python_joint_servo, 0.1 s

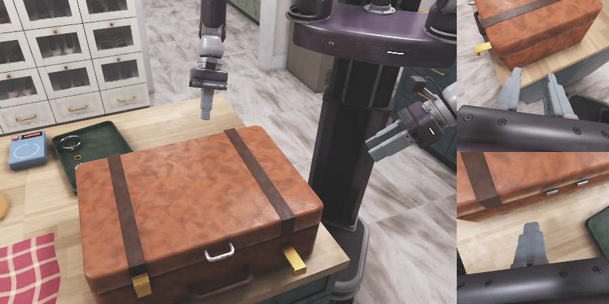R joints 42 33 34 108 120 29 -18, 400 -365 1055, 51 11 -85, 55 -80 22, 0. L joints 6 27 43 93 89 46 10, 466 70 1119, 27 -69 -67, -96 -22 -17, 35. Torso joints 930. Camera 1151 24 1595, -72 -31 -62, -39 92 0
right.servo_j([0.730, 0.583, 0.601, 1.885, 2.087, 0.511, -0.321])
right.gripper.move(0.000)
left.servo_j([0.106, 0.468, 0.752, 1.620, 1.556, 0.799, 0.183])
left.gripper.move(0.035)
torso.move(0.930)

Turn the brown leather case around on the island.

right.servo_j([0.643, 0.630, 0.674, 1.760, 2.272, 0.508, -0.425])
left.servo_j([0.078, 0.649, 0.668, 1.436, 1.477, 0.800, 0.258])
left.gripper.move(0.024)
